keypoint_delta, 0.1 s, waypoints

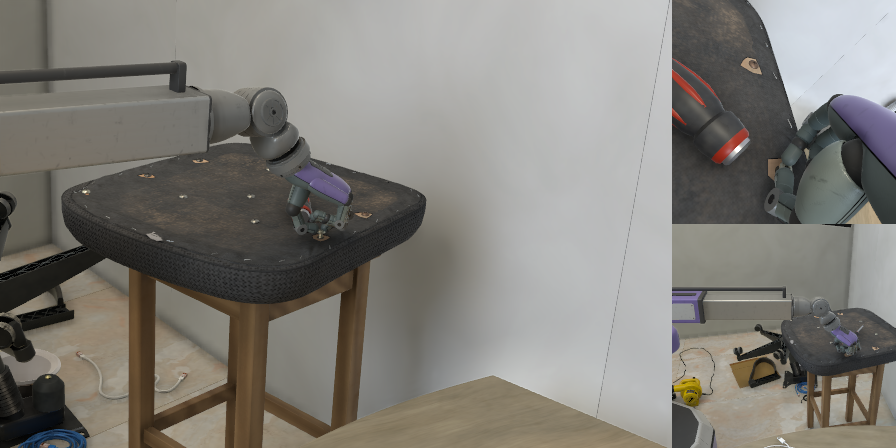R 16 583 1499, -2 100 4, 95 0 31, 0, tips 17 38 103, 19 57 103, 6 34 80, -8 30 72, -17 31 65. Camera 783, 2 35 94, 100 -7 0

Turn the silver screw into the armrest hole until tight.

R488505484524496544522496516t500502500i500496499m500500500r500500499l501501500
